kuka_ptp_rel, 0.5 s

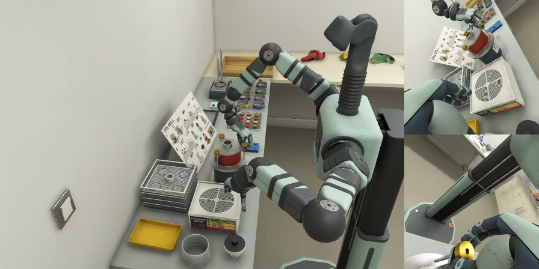R joints 128 16 5 96 -1 -65 -155, 408 -230 212, 0 0 -100, -86 50 0, 21, tips 14 21 104, 21 54 105, 6 55 105, -8 36 47. L joints 134 73 54 133 48 -12 -85, 386 201 294, 0 0 -100, -50 87 0, 81, tips 13 11 103, 18 -89 104, 3 -90 105, -11 -90 102. Torso joints 817. Base. Camera 290 1048 1118, 20 -81 -55, -98 -20 -5

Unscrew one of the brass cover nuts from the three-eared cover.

R: PTP_REL {A1 2.94, A2 16.55, A3 5.78, A4 6.60, A5 5.72, A6 12.76, A7 19.65}
R: GRIP(33.6)
R: SET_thumb({thumb_x 0.1, thumb_y -7.1, thumb_z 0.2})
R: SET_index({index_x -0.5, index_y 10.2, index_z 1.2})
R: SET_middle({middle_x -0.9, middle_y 7.8, middle_z 0.4})
R: SET_ring({ring_x 0.0, ring_y -1.0, ring_z 2.1})
L: PTP_REL {A1 -0.01, A2 -0.01, A3 0.01, A4 0.23, A5 -0.03, A6 0.20, A7 0.15}
